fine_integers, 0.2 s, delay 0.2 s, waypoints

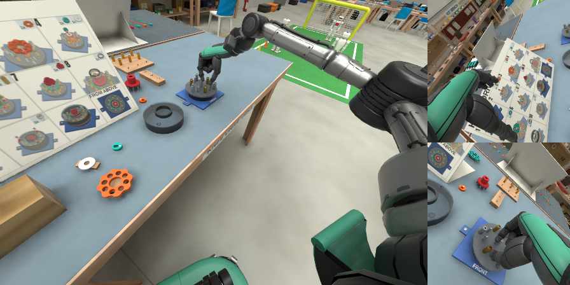R 679 -276 889, 8 6 -99, 82 56 10, 7, tips 15 31 125, 15 63 126, 6 43 74, -10 40 66, -21 39 60. L 530 256 1113, 17 -6 -98, -92 34 -18, 96, tips 15 12 123, 21 -106 124, 4 -106 125, -13 -107 122, -28 -104 102. Base. Head -26 35. Camera 195 -39 1168, 55 -36 -75, -42 -90 12
67944,-27642,88931,14471,27308,1360,693,1476,3124,12465,1508,6325,12579,645,4310,7377,-993,4046,6592,-2146,3904,5968,53050,25587,111346,-17330,24819,-2193,9600,1511,1202,12308,2107,-10569,12422,398,-10624,12529,-1253,-10686,12156,-2814,-10442,10219,0,0,0,-4563,6109

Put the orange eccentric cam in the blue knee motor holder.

67972,-27580,90689,14508,27388,1138,757,1486,3171,12467,1482,6275,12573,639,4318,7396,-995,4061,6545,-2102,3894,5926,53051,25614,111389,-17329,24818,-2195,9600,1505,1198,12309,2112,-10565,12424,395,-10619,12530,-1256,-10691,12154,-2815,-10437,10222,-31,42,-6,-4563,6109
